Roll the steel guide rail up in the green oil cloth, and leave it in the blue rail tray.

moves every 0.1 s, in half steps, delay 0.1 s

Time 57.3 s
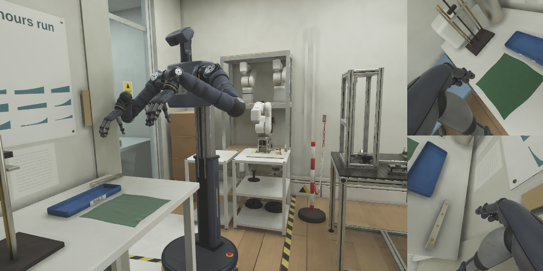C508 R378543613500600500438500422096t515488623i521606624m504606625r487607622l472604602e372525704 L454522530500600500562500578096t515512623i521394624m504394625r487393622l472396602e539511563

hold
R500504500 L500504500
R500512500e500514500 L500512500e500512500
R502526500e500528500 L500526500e500528500
R502538500e500538500 L500538500e500538500
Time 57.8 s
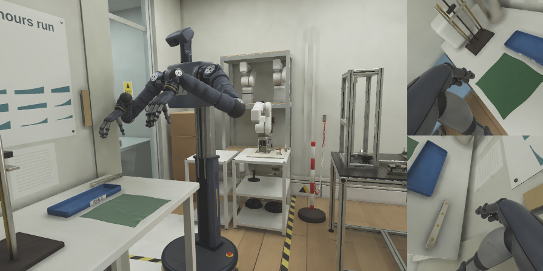C508 R378545613500600500437500422096t515488623i521606624m504606625r487607622l472604602e372526704 L454524530500600500562500578096t515512623i521394624m504394625r487393622l472396602e539512563

R500546500e502542502 L500546500e502542502
R498550500e501544504 L500550500e504544503
R500548500e502544502 L500548500e502544502
R500542500e500542500 L500542500e500542500
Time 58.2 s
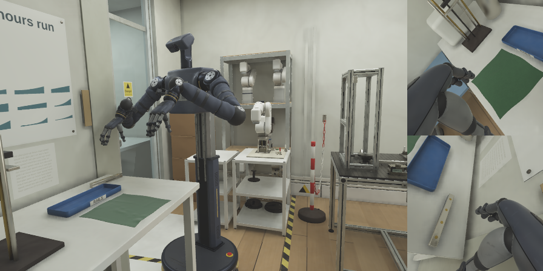C508 R378554613500600500438500422096t515488623i521606624m504606625r487607622l472604602e373535705 L454532530500600500562500578096t515512623i521394624m504394625r487393622l472396602e539521564

R500540500e500542500 L500540500e500542500
R500540500e500542500 L500540500e500542500
R500542500e500542500 L500542500e500542500
R500542500e500542500 L500540500e500542500
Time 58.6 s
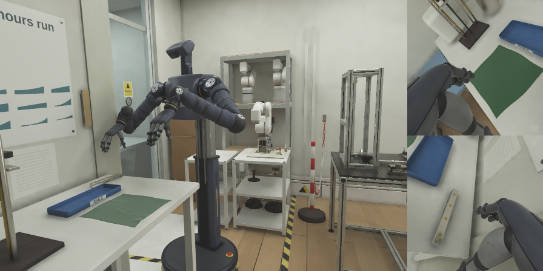C508 R378564613500600500438500422096t515488623i521606624m504606625r487607622l472604602e373544705 L454543530500600500562500578096t515512623i521394624m504394625r487393622l472396602e539530564

R500540500e500540500 L502540500e500542500
R500538500e498540500 L500538500e500540500
R500538500e498540500 L500540502e500540498
R500542502e500542500 L500542500e500542500
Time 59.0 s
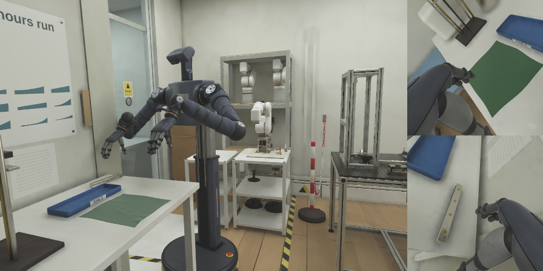C508 R378573613500600500438500422096t515488623i521606624m504606625r487607622l472604602e373553705 L454552530500600500562500578096t515512623i521394624m504394625r487393622l472396602e539539564

R500540500e500542500 L500540500e500542500
R500536500e498540498 L500536500e498540498
R500526500e497536495 L500526500e497534495
R500514500e499522496 L500514500e496520497
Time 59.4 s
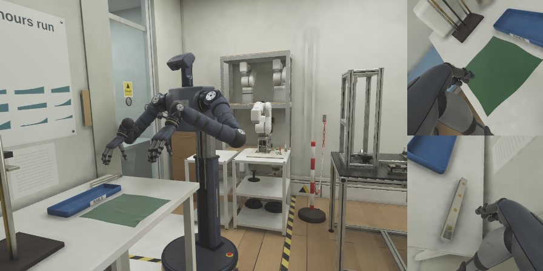C508 R378582613500600500437500422096t515488623i521606624m504606625r487607622l472604602e373562705 L454560530500600500562500578096t515512623i521394624m504394625r487393622l472396602e539548564

hold
hold
hold
hold
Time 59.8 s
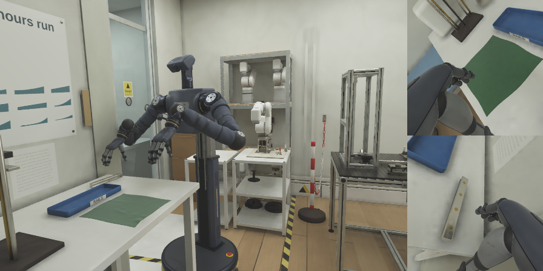C508 R378582613500600500438500422096t515488623i521606624m504606625r487607622l472604602e372564704 L454561530500600500562500578096t515512623i521394624m504394625r487393622l472396602e539550563

R502500502t500501500i500499500m500499500r500499500 L498502502500502500500t500499500i500501500m500501500r500501500
R510498510t500509501i500491501m500491500r500491500l500493504 L488504510500510500500t500491501i500509501m500509500r500509500l500507504
R517496518t500512501i500487501m500488500r500488500l500491505 L473506521500518500500t500488501i500513501m500512500r500512500l500509505
R520496520t500515501i500487501m500488500r500488500l501491504 L459508532500526500500t500485501i500513501m500512500r500512500l501509504
R522494521t500513500i500488500m500488500r500488500l501490504 L449510539500534500500t500489500i500510500m500512500r500511500l501510504
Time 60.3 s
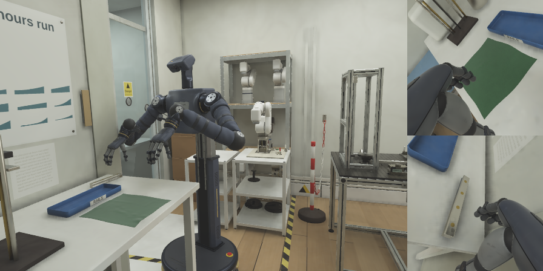C508 R380582615500600500438500422086t515496624i521596625m504598625r488598622l472598606e373565705 L451562532500600500568500574086t515504624i521404625m504402625r487402622l472402606e538551563

R522496521t500512500i500489500m500488500r500488500l500492502 L445510538500536500500t500489500i500505500m500503500r500507500l500505502
R520496520t500513500i500490500m500488500r500488500l500486501 L445510538500536500500t500497500i500501500m500502500r500502500l500504501
R520494520t500512500i500489500m500488500r500488500l500488500 L447512540500536502500t500491500i500504500m500503500r500502500
R522494521t500503500i500498500m500499500r500494500l500495500 L447512540500536502500t500502500i500501500m500503500l500499500
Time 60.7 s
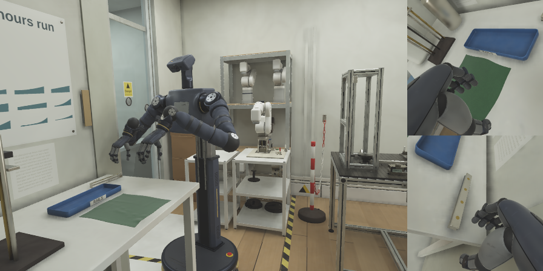C508 R384581619500600500437500422055t515513624i521581626m504583625r488583622l473584609e374565708 L440564540501600500584500554064t515491624i521413626m504410625r488412622l473411609e530553563

R524494521t501516497i500491498m500496499r500495500l500496500 L447510540500536500500l499496499
R522494521t500499500i500498500m500499500 L447510540500536500500
R520494520t501512498i500491499m500494499l500498500 L447510540500536500500l500499499
R518496520t499495501i500501500m500498500 L447512538502536500500
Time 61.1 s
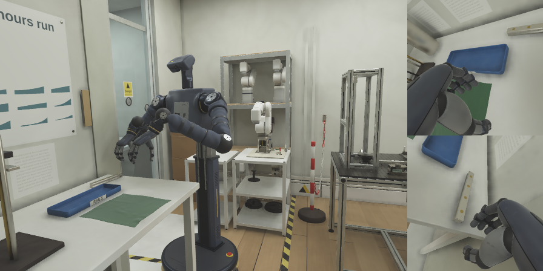C508 R389579624500600500438500422035t516525623i521572625m504576625r488574622l473576609e374566710 L428566549500600500596500529063t515492624i521414626m504413625r488413622l472410609e522554563

R514498513i500502500m500498500 L445512538502536502500l500501500
L447512538500536502500
Rt500498500 L447510538500536500500
L445510540500536500500
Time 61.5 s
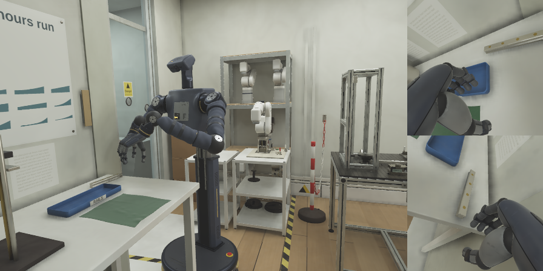C508 R392579626500600500438500422038t515521624i521573625m504574625r488574622l472576609e375566711 L416569557500600500600500502064t515492624i521414626m504413625r488413622l472411609e512554563

L445510540500536502500
L447512540500536502500
L447512540500536500500
L447510540500536500500
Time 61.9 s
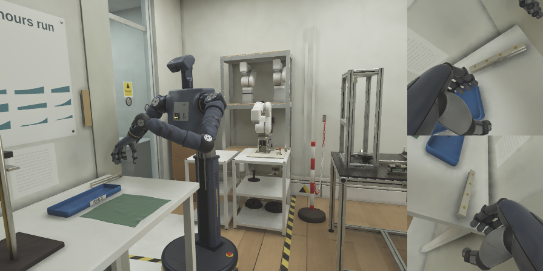C508 R392579626500600500438500422038t515521624i521573625m504573625r488574622l472576609e375566711 L405571566500600500597500475064t515492624i521414626m504413625r488413622l472412609e500553565

L447510538500536500500
L447512538500534500500
L440518543500534500500
L434524546500532502500
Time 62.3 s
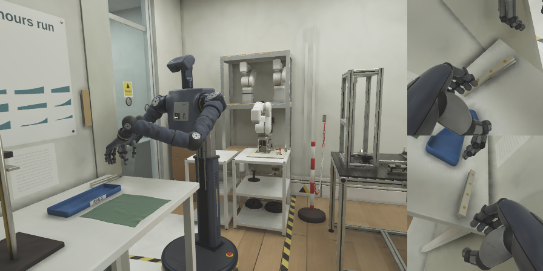C508 R392579626500600500438500422038t515521624i521573625m504573625r488574622l472576609e375566711 L393574575501600500586499450064t515492624i521414626m504413625r488413622l472412609e486550568

L430536545500524502500
L430546541500512500500
L440546535500504500500e448482532
L454538525e464478517
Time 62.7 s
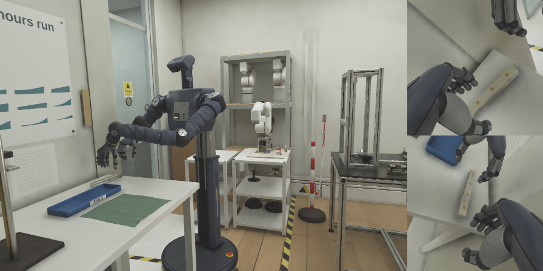C508 R392579626500600500438500422038t515521624i521573625m504573625r488574622l472576609e375566711 L378582584501600500576499435064t515492624i521414626m504413625r488413622l472412609e471546577

L475520511e482486507
L493506503e498496502
hold
hold
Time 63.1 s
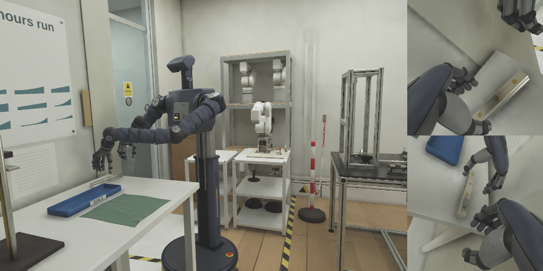C508 R392579626500600500438500422038t515521624i521573625m504573625r488574622l472576609e375567710 L372587588501600500576499435064t515492624i521414626m504413625r488413622l472412609e465543579

R500500500 L502520500t500496500i500503500m500504500r500504500l500505500e504504499
L502542502t500495500i500504500m500505500r500505500e504504499
L502550502i500504500m500505500r500505500l500505500e502502498
L500546500t500496500i500504500m500505500r500505500l500505500
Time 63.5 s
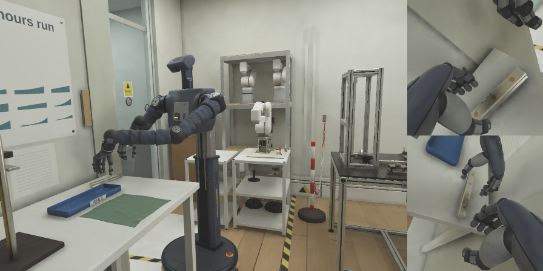C508 R392579626500600500438500422038t515521624i521573625m504573625r488574622l472576609e375567710 L372591588500600500576500435058t515490624i521416626m504417625r488417622l472416609e466544579

L500534500t500496500i500505500m500505500r500505500l500505500e498500502
L500522502t500496500i500505500m500505500r500505500l500505500e498496498
L500512498t500496500i500505500m500505500r500505500l500505500e501494496
L500506500t500496500i500506500m500505500r500505500l500505500e500496498
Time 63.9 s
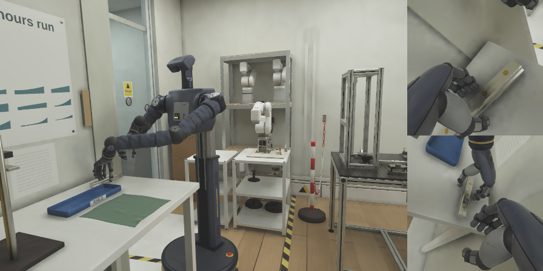C508 R392579626500600500438500422038t515521624i521573625m504573625r488574622l472576609e375567710 L372599588500600500576499435047t515485624i521422626m504423625r488423622l472422609e466543579

L500502500t500496500i500506500m500505500r500505500l500505500e500496498
Lt500496500i500506500m500505500r500505500l500505500
Lt500496500i500506500m500505500r500505500l500505500
Lt500495500i500506500m500505500r500505500l500505500
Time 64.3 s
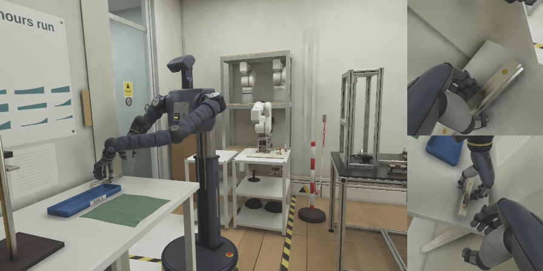C508 R392579626500600500438500422038t515521624i521573625m504573625r488574622l472576609e375567710 L372600588500600500576500435036t515480624i521429626m504429625r488429622l472429609e466543579

Lt500495500i500506500m500505500r500505500l500505500
Lt500495500i500507500m500505500r500505500l500505500
Lt500495500i500507500m500505500r500505500l500505500
Lt499495500i500502499m500505500r500505500l500505500
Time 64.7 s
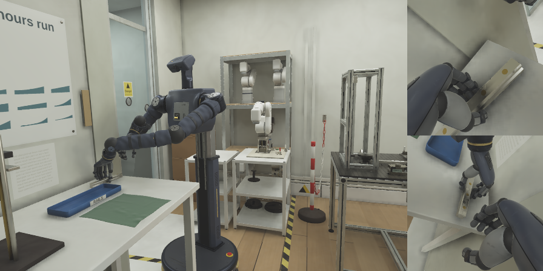C508 R392579626500600500438500422038t515521624i521573625m504573625r488574622l472576609e375567710 L372600588500600500576500435024t516474625i521435626m504436625r488436622l472435609e466543579

Lt499500500m500505500r500505500l501505500
Lm500503500r500505500l501505500
Lt501483495i500513497m500504498r500505500
Lt503467488i499520494m500507496r500503500
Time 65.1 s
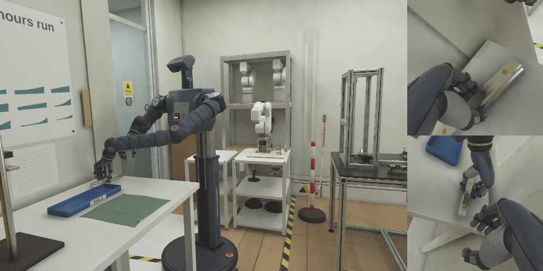C508 R392579626500600500438500422038t515521624i521573625m504573625r488574622l472576609e375567710 L372600588500600500576500435021t515474625i521435626m504440626r488442622l473442609e466543579

Lt505458480i499525490m500511494r501506497
Lr501507497
Lt504459480i497526489m501511495
L502502500500502500500r500506498
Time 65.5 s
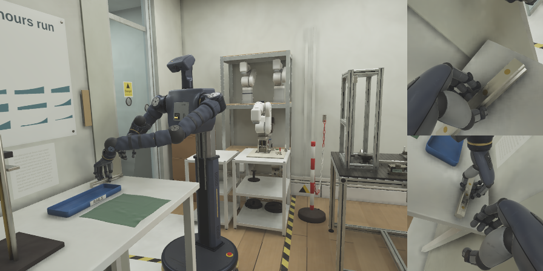C508 R392579626500600500438500422038t515521624i521573625m504573625r488574622l472576609e375567710 L372600588500600500576500435017t518471625i527438626m503441624r488444622l473444609e466543579

L500502500t502459480
Li504523491r501507497
L500500500
L500494500t501459480
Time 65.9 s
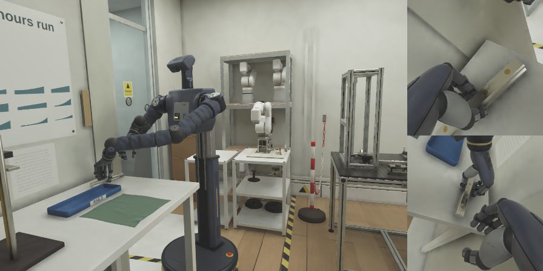C508 R392579626500600500438500422038t515521624i521573625m504573625r488574622l472576609e375567710 L372600588500600500575500434016t518471624i515439625m504441625r487444622l473444609e466543579

L500486500e502488490
L502468498e506478479
L507448497t499460480i504525489e512474472
L513438495500496502500
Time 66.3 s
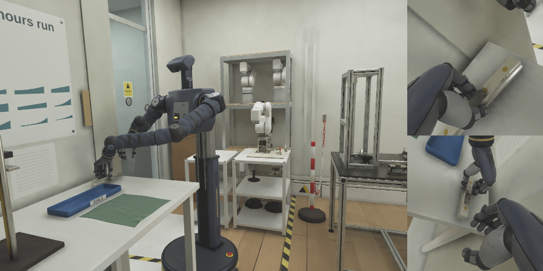C508 R392579626500600500438500422038t515521624i521573625m504573625r488574622l472576609e375567710 L372596587500600500575500434015t520470624i516438626m504441625r488445621l473444609e466541577

L523434497500492500500t496460480
L540446492500482500500i496522490
L555464491500470500500
L563478490502466500500
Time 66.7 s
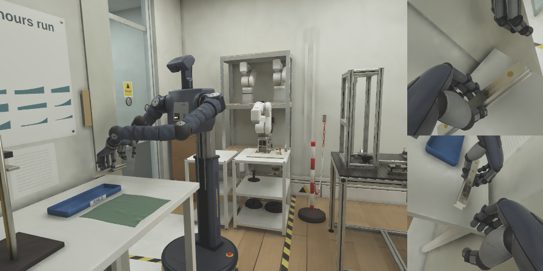C508 R392579626500600500438500422038t515521624i521573625m504573625r488574622l472576609e375567710 L379585586500600499582500442016t516471625i519439626m504440625r487443622l473444609e474537569

L564482495502466500500i502524490
L564484495500464500500
L560484494500464500500i504525490e568510477
L560484494500464498500e565510483
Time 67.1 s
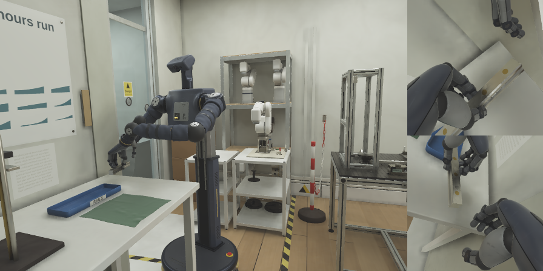C508 R392579626500600500438500422038t515521624i521573625m504573625r488574622l472576609e375567710 L393582584499600499594500466016t516471624i516438625m504441625r487445622l473444609e491538560

L562486494500464498500e562504484
L563484492500466500500t499459480i498522491e560500486
L563486492500466500500e559502490
L561484492500464500500e555502493
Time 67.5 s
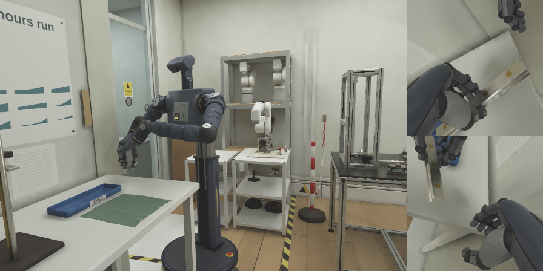C508 R392579626500600500438500422038t515521624i521573625m504573625r488574622l472576609e375567710 L406580582500600500600500492017t515471624i519438626m504440625r487443622l473444609e505540556

L560484494500464498500i502524490r501509496e552500494
L562486494500466498500e547500497
L563486492500466498500e549500498
L563486492500464500500e547500499
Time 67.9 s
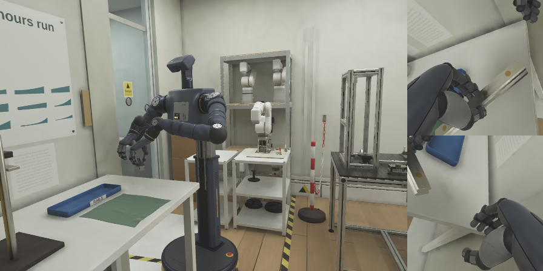C508 R392579626500600500438500422038t515521624i521573625m504573625r488574622l472576609e375566710 L419577580500600500598500518017t515471625i520438626m504440625r487443622l473444609e516541555

L559484492500464500500e543498501
L550488494500470498500e533496501
L538490495500478498500e525496499
L520492500500488498500
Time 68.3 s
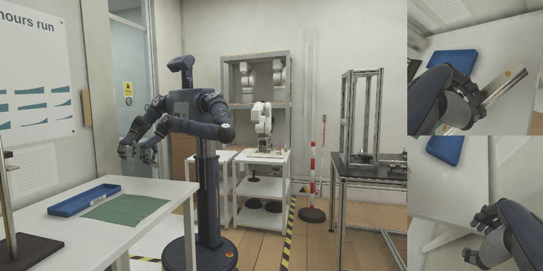C508 R392579626500600500438500422038t515521624i521573625m504573625r488574622l472576609e375566710 L431575579499600500591501541017t515471625i520438626m504440625r487443622l473444609e526541556

L506494501
hold
hold
B499500501
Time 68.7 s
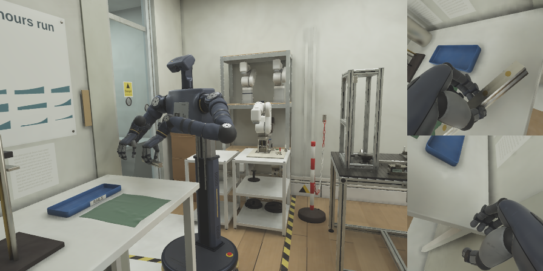C508 R392579626500600500438500422038t515521624i521573625m504573625r488574622l472576609e375567710 L433575579500600500590500545017t515471625i520438626m504440625r487443622l473444609e527541556

L502496500 B495500509
B486500524
B477499541
R507496504 L509492506 B469498555
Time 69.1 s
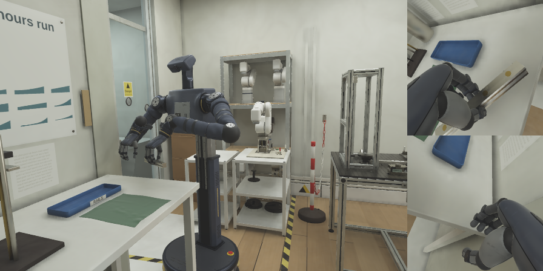C508 R396579624500600500441501419038t515521624i521573625m504573625r488574622l472576609e376567709 L439576579501600500587499548017t515471624i520438626m504440625r487443622l473444609e533541559

B463498563
R505498503 L505494503 B460498566
B461498566
B464498562
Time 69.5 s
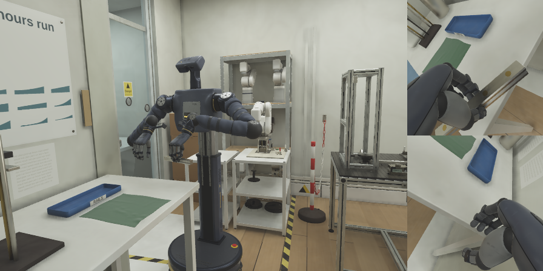C508 R418579622500600500458500409038t515521624i521573625m504573625r488574622l472576609e381567701 L469575586500600500577500564017t515471625i520438626m504440625r487443622l473444609e562541582

B469498552
R498500500 B477499538
B487500520
R494502499 B496500508
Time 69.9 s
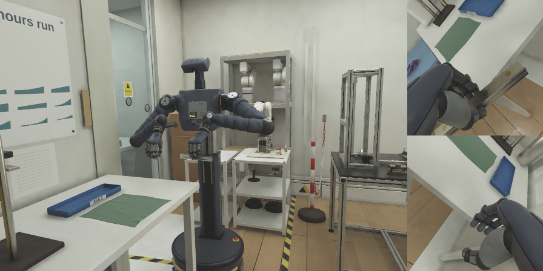C508 R434579623500600500471500404038t515521624i521573625m504573625r488574622l472576609e386567695 L490575594500600500567500574017t515471625i520438626m504440625r487443622l473444609e585541607

L491498496 B500500509
B501500519
L502496500 B501500532
B500500543
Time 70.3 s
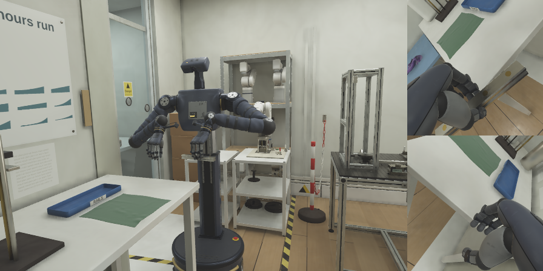C508 R436579620500600500475500403038t515521624i521573625m504573625r488574622l472576609e387567692 L493575593500600500564500577017t515471624i520438626m504440625r487443622l473444609e588541610

L507494504 B500500552
R502498500 B500500559
B500500566
L500496500t498459480i500523490 B500500572
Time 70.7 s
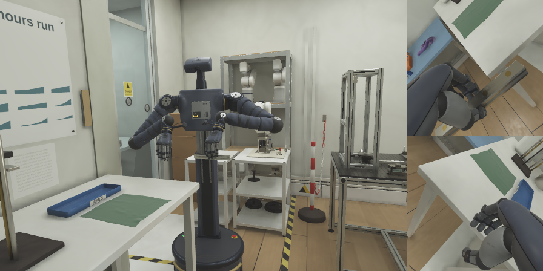C508 R452579611500600500491500400038t515521624i521573625m504573625r488574622l472576609e390567675 L512575594500600500550500586017t515471625i520438626m504440625r487443622l473444609e602541625

B500500576
Li498522491 B500500579
R502500502 Lt501458480i495518493r502511495 B500500580
B500500579
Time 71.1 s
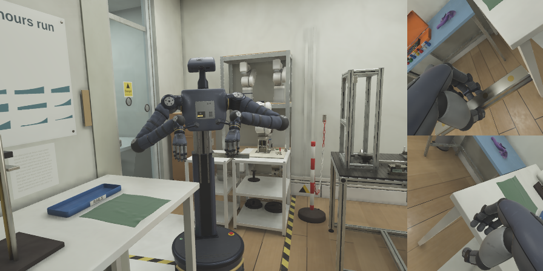C508 R475579602500600500514500401038t515521624i521573625m504573625r488574622l472576609e401567651 L538575600500600500529500596017t512472625i522440626m504440625r487441622l473444609e618541649

Lt503459480i499521491m500511495 B500500576
B500500572
B500500566
Lt503458480i496519492r501510495 B500500559
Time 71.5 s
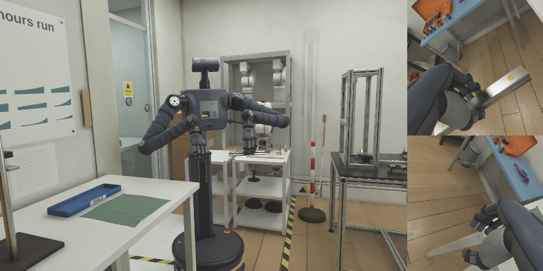C508 R500579599500600500536500407038t515521624i521573625m504573625r488574622l472576609e416567629 L561575611500600500507500600017t513472625i524440626m503440625r488441622l473443609e628541678

B500500551
B500500542
Lt504459480i499521491r501509496 B500500531
L496494499 B500500520
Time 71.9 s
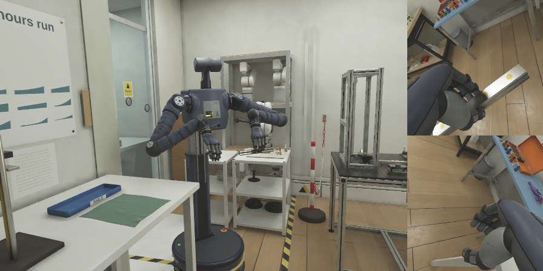C508 R515579600500600500549500413038t515521624i521573625m504573625r488574622l472576609e430567617 L575575621500600500493500600017t513471625i521439626m503440625r487442621l473443609e631541698

R496498499 B500500509
B502500502
B507500500
L498496498t505458480 B513500500
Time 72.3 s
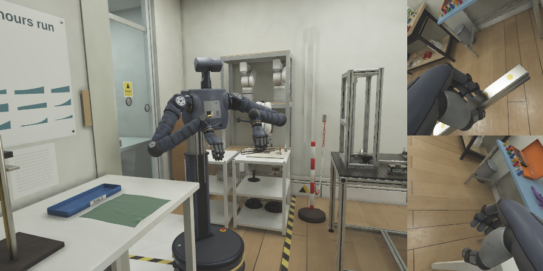C508 R518579600500600500551500414038t515521624i521573625m504573625r488574622l472576609e433567614 L577575622500600500490500599017t513472625i522439626m503440625r487442621l473443609e632541703

R500502498 B519500500
B525500501
B531500501
B537500502
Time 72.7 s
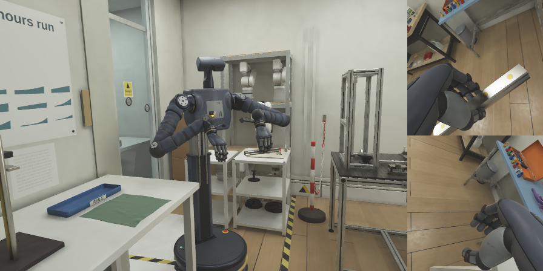C508 R523579593500600500551500414038t515521624i521573625m504573625r488574622l472576609e437567608 L582575614500600500490500599017t513472625i522439626m503440625r487442621l473443609e635541696

B542500502
B546500502
B551500502
Lt506458479 B555500503
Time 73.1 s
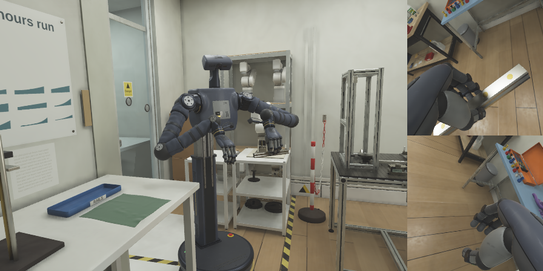C508 R533579577500600500552500414038t515521624i521573625m504573625r488574622l472576609e446567592 L592575598500600500489500599017t513472625i522439626m503440625r487442621l473443609e645541681

B559500503
B563500503
B566500503
B568500503
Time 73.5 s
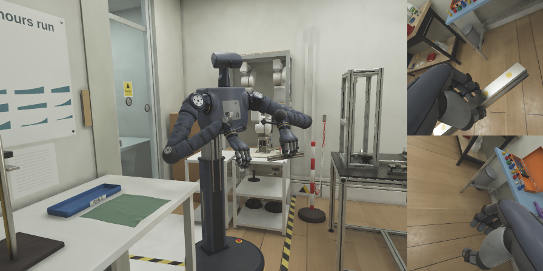C508 R547579554500600500552500415038t515521624i521573625m504573625r488574622l472576609e460567570 L606575577500600500489500599017t515471624i523438626m503440625r487442621l473443609e658541661

B570500503
Lt505459480i497523490 B572500503
B574500504
B574500504
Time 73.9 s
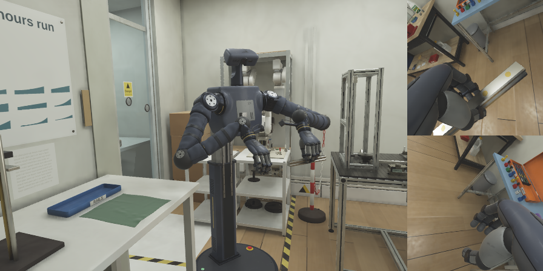C508 R564579528500600500553500415038t515521624i521573625m504573625r488574622l472576609e477567544 L623575551500600500488500599017t516471624i519438626m503441625r487444621l473443609e674541636

Lt503459480i503525490r501505498 B574500503
B574500503
Lt500460480i505526489r500503499 B573500504
B572500504
